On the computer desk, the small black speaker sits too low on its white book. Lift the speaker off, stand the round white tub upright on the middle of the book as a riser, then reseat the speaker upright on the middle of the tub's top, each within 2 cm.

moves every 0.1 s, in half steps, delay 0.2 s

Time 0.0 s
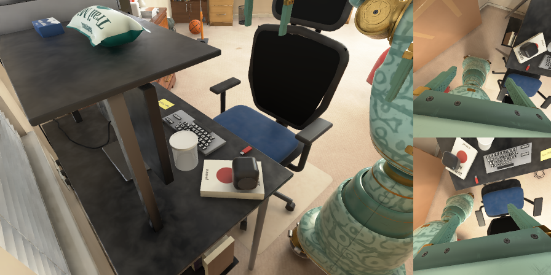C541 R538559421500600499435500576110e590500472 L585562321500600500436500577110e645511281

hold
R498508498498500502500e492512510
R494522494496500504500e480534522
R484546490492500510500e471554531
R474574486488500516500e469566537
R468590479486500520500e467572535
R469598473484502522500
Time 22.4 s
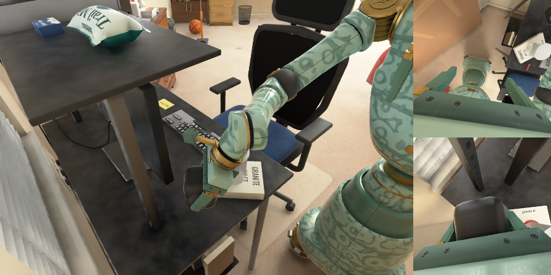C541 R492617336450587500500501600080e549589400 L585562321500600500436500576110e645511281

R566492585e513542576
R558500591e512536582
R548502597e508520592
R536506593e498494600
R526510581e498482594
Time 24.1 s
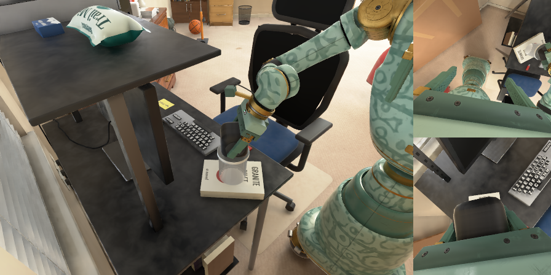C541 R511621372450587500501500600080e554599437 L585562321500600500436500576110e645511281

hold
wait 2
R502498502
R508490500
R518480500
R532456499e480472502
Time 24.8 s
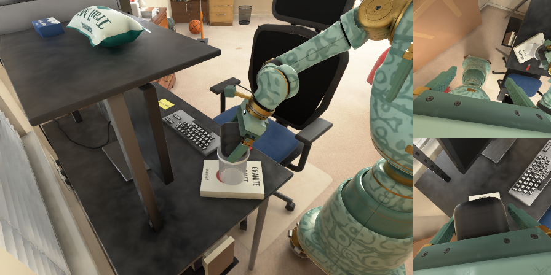C541 R512621372450587500501500600110e554599437 L585562321500600500436500576110e645511281

R546434501e458428511
R554420511e446388525
R555416527e453372537
R549426547e473380549
R543440559e493398560
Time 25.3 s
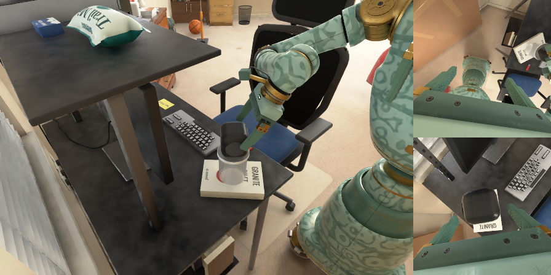C541 R524603373449586500500500600110e544578442 L585562321500600500436500576110e645511281

R531458551500502496500e503426550
R519472532e505456532
R510486516
hold
hold
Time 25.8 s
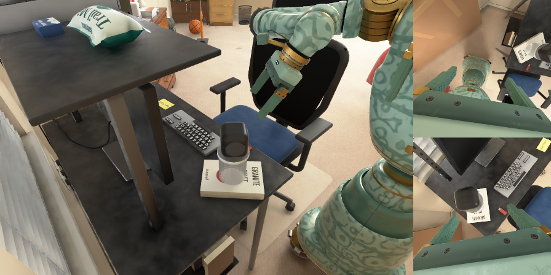C541 R531593383450586500501500600110e544561453 L585562321500600500436500576110e645511281

hold
hold
hold
hold
hold
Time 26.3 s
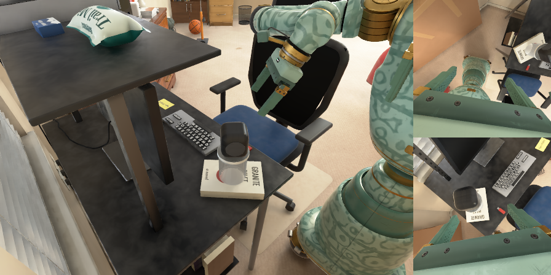C541 R531593384450587500501500600110e544561453 L585562321500600500436500576110e645511281

hold
hold
hold
hold
hold
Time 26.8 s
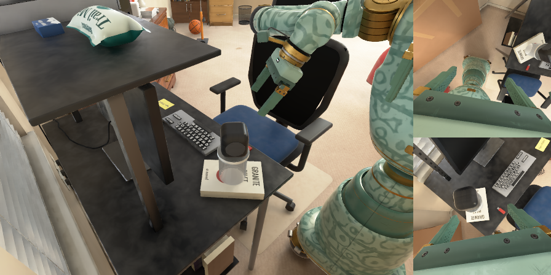C541 R531593384450587500501500600110e544561453 L585562321500600500436500576110e645511281

done
